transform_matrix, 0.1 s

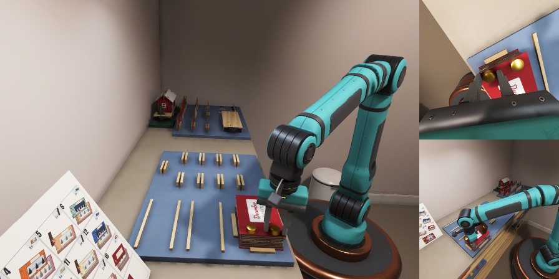R 460 -506 81, 0 0 -100, -34 -94 0, 34. Base. Camera 969 -741 532, -92 10 -38, 9 99 5
matrix: 0.940 -0.342 -0.001 0.460 -0.342 -0.940 -0.003 -0.506 0.000 0.003 -1.000 0.081; gripper: 0.034
base: 0.000 0.000 0.000

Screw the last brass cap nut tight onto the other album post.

matrix: 0.939 -0.343 -0.001 0.460 -0.343 -0.939 -0.003 -0.506 0.000 0.003 -1.000 0.084
